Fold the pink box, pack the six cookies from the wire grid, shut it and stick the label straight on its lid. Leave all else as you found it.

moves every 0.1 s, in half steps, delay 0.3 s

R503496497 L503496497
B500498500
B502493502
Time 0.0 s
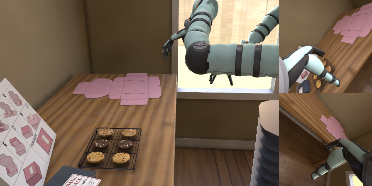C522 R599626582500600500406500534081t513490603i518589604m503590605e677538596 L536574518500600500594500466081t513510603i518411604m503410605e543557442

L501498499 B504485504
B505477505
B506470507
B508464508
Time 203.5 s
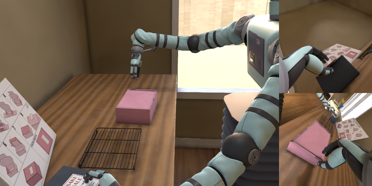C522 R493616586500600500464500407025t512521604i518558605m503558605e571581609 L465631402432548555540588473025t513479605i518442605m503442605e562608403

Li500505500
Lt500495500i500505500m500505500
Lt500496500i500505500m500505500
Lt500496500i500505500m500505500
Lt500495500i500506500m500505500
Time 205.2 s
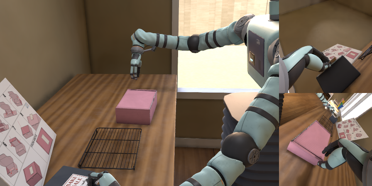C522 R493616586500600500464500407025t512521604i518558605m503558605e571581609 L465630402431547555539588473000t513464603i518456605m506455604e562607403

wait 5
L506494499
L512484497
L518474494
L519466492t506468479i497525484
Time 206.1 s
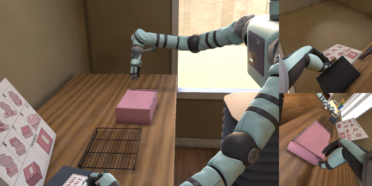C522 R493616586500600500464500407025t512521604i518558605m503558605e571581609 L465630402431547555539588473000t513464603i518456606m505456605e562607403

L521458492
L527444492
L529432491
L531428491
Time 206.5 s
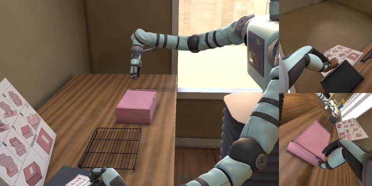C522 R494615586500600500464500407025t512521604i518558605m503558605e571581609 L468625400432548555540588473000t513463603i518457605m505456605e567611403

L526444494
L514472499502500502500
hold
L502498500
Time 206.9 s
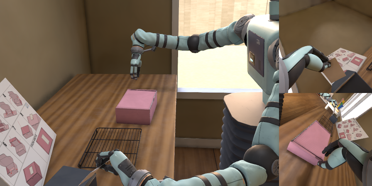C522 R493616586500600500464500407025t512521604i518558605m503558605e571581609 L474611398432548554540587472000t513463603i518457605m505456605e575615399

hold
hold
Lt507469480m500513492 B500499500
B500492500
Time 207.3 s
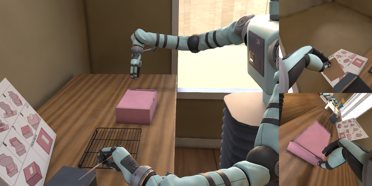C522 R493616586500600500464500407025t512521604i518558605m503558605e571581609 L475610398431548555539588473000t513463603i518457605m505456605e577615398

B501478500
B502463500
B502452500
B502446500
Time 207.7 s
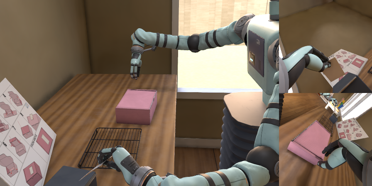C522 R494615587500600501464501407025t512521604i518558605m503558605e571581610 L475610399431547555539588474000t513463603i518457605m503456605e577615400

B502446500
R503494494500500500500 B502452500
B501462500
R501492490 B501476500
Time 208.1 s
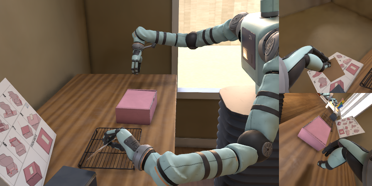C522 R495616611500600500464500407025t512521604i518558605m503558605e572581630 L476609423431548555539588473000t513463603i518457605m503456605e578615419

hold
hold
hold
hold
